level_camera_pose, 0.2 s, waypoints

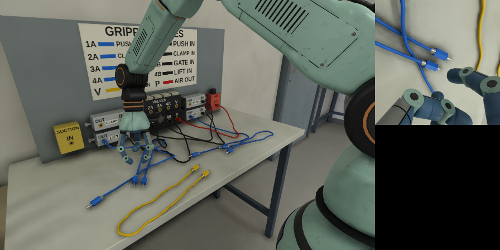R -161 329 537, 3 97 -24, 9 -24 -97, 33, tips 0 28 102, 20 11 146, -19 11 147. Base. Camera 413, 0 37 93, 100 1 0
R460582384503597476509476403033t500500500i500500500m500500500 B500500500

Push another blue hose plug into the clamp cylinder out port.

R457588380502599484506484402033
